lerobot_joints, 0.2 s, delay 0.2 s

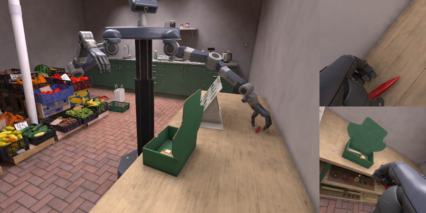R joints 78 63 -53 130 92 -88 -3, 358 -195 344, 12 12 -99, 69 71 17, 76, tips 15 1 124, 21 92 126, 4 92 125, -12 93 122, -27 94 107. L joints 76 73 -116 34 94 -25 12, 427 730 31, -1 0 -100, -68 -74 1, 43, tips 15 -18 124, 21 -76 126, 4 -76 125, -13 -76 121, -27 -79 109. Torso joints 665. Base. Camera 1377 115 503, -94 1 -34, 1 100 1
{"right_j1.pos": 78.0, "right_j2.pos": 62.9, "right_j3.pos": -52.7, "right_j4.pos": 129.7, "right_j5.pos": 91.8, "right_j6.pos": -88.0, "right_j7.pos": -2.7, "right_grip.pos": 79, "right_thumb_x.pos": 14.9, "right_thumb_y.pos": 1.4, "right_thumb_z.pos": 124.2, "right_index_x.pos": 20.5, "right_index_y.pos": 92.2, "right_index_z.pos": 125.7, "right_middle_x.pos": 4.1, "right_middle_y.pos": 92.2, "right_middle_z.pos": 125.4, "right_ring_x.pos": -12.2, "right_ring_y.pos": 92.5, "right_ring_z.pos": 121.6, "right_little_x.pos": -27.4, "right_little_y.pos": 93.9, "right_little_z.pos": 107.4, "left_j1.pos": 76.4, "left_j2.pos": 73.3, "left_j3.pos": -116.4, "left_j4.pos": 33.9, "left_j5.pos": 94.5, "left_j6.pos": -25.2, "left_j7.pos": 11.8, "left_grip.pos": 45, "left_thumb_x.pos": 15.1, "left_thumb_y.pos": -18.0, "left_thumb_z.pos": 124.3, "left_index_x.pos": 21.3, "left_index_y.pos": -75.9, "left_index_z.pos": 125.6, "left_middle_x.pos": 4.3, "left_middle_y.pos": -76.0, "left_middle_z.pos": 125.2, "left_ring_x.pos": -12.6, "left_ring_y.pos": -76.1, "left_ring_z.pos": 121.5, "left_little_x.pos": -27.2, "left_little_y.pos": -78.5, "left_little_z.pos": 109.1, "t1.pos": 664.6, "forward.pos": 0.0, "left.pos": 0.0, "turn_left.pos": 0.0}

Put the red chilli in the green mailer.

{"right_j1.pos": 78.0, "right_j2.pos": 62.9, "right_j3.pos": -52.7, "right_j4.pos": 129.7, "right_j5.pos": 91.8, "right_j6.pos": -88.1, "right_j7.pos": -2.7, "right_grip.pos": 79, "right_thumb_x.pos": 14.9, "right_thumb_y.pos": 1.4, "right_thumb_z.pos": 124.1, "right_index_x.pos": 20.5, "right_index_y.pos": 92.1, "right_index_z.pos": 125.8, "right_middle_x.pos": 4.4, "right_middle_y.pos": 92.7, "right_middle_z.pos": 125.4, "right_ring_x.pos": -12.2, "right_ring_y.pos": 92.4, "right_ring_z.pos": 121.7, "right_little_x.pos": -27.4, "right_little_y.pos": 94.1, "right_little_z.pos": 107.8, "left_j1.pos": 75.1, "left_j2.pos": 70.6, "left_j3.pos": -114.6, "left_j4.pos": 30.3, "left_j5.pos": 95.2, "left_j6.pos": -24.3, "left_j7.pos": 8.6, "left_grip.pos": 45, "left_thumb_x.pos": 15.2, "left_thumb_y.pos": -18.0, "left_thumb_z.pos": 124.6, "left_index_x.pos": 21.2, "left_index_y.pos": -75.9, "left_index_z.pos": 125.6, "left_middle_x.pos": 4.3, "left_middle_y.pos": -75.9, "left_middle_z.pos": 125.5, "left_ring_x.pos": -12.6, "left_ring_y.pos": -76.5, "left_ring_z.pos": 121.4, "left_little_x.pos": -27.1, "left_little_y.pos": -78.7, "left_little_z.pos": 109.1, "t1.pos": 664.6, "forward.pos": 0.2, "left.pos": -0.1, "turn_left.pos": 0.0}
